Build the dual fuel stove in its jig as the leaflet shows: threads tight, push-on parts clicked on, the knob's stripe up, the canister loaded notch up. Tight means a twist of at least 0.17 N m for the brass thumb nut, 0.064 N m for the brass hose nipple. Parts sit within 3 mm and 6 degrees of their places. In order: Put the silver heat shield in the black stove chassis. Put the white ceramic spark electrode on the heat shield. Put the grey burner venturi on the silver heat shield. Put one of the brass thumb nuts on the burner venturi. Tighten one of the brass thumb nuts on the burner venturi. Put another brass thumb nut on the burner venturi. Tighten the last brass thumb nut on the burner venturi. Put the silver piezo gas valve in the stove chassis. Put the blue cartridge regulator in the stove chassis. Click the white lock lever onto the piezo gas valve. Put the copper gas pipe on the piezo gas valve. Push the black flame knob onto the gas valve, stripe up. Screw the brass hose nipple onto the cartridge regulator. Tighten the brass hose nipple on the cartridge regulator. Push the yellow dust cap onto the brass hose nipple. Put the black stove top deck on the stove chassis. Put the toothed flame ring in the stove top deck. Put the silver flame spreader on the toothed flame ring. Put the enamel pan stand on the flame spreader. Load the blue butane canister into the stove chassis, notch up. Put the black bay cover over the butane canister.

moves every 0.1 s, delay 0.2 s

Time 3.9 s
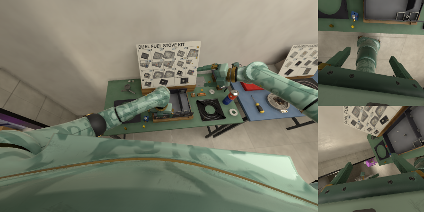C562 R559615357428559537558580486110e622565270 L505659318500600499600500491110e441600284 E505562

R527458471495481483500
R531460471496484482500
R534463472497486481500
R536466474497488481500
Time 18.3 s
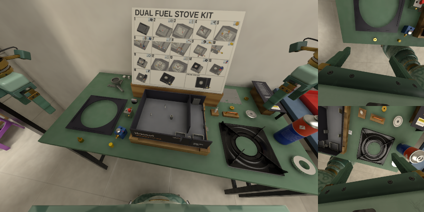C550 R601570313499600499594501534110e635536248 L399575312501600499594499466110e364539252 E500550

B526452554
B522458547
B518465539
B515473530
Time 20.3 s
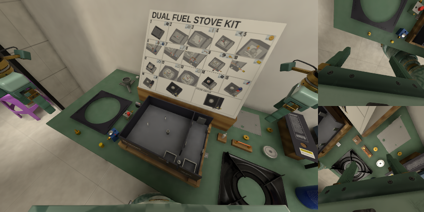C550 R606586312490599505573504568084e639538244 L399575312501600499594499466110e366539250 E500550

R514541534505480504500
R514539542503487502500
R512537547502493501500
R511534549
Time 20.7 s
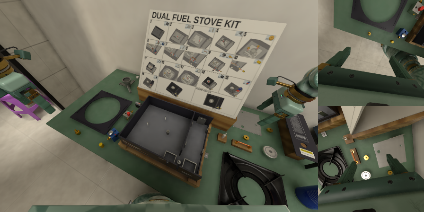C550 R612604324481598507545502589084e639542247 L399575312500600499594499466110e366539250 E500550

R511531548
R509526545e474516543
R506519535
R504512523
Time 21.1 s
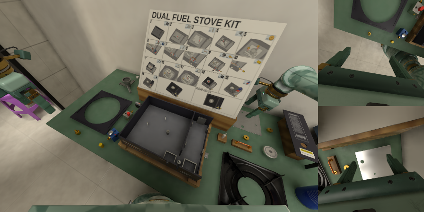C550 R617619345479598507541502591084e628554270 L399575312500600499594499466110e366539250 E500550

R502505511
R501501504
R500499501
hold
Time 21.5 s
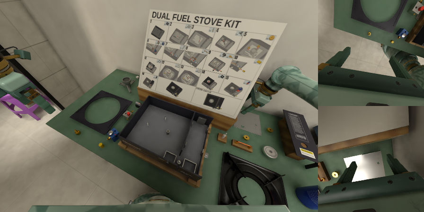C550 R618622352480598508541501591084e623556276 L399575312500600499594499466110e366539250 E500550

hold
hold
R501499500
hold
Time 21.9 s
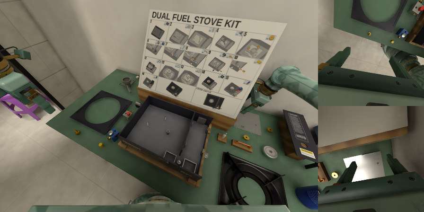C550 R618622352480598508542501591084e623556276 L399575312500600499594499466110e366539250 E500550

hold
R500500500
hold
hold
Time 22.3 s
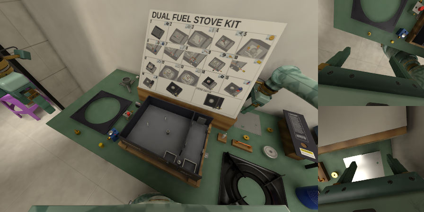C550 R618622352480598508542501591084e623555276 L399575312500600499594499466110e366539250 E500550

R498503501
R495507502
R493515503
R493520503500500499500
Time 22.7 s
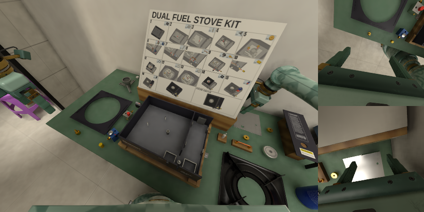C550 R617624353480598508542501591084e622556277 L399575312500600499594499466110e366539250 E500550

R493522503
R495521502
R497514501
R499508500
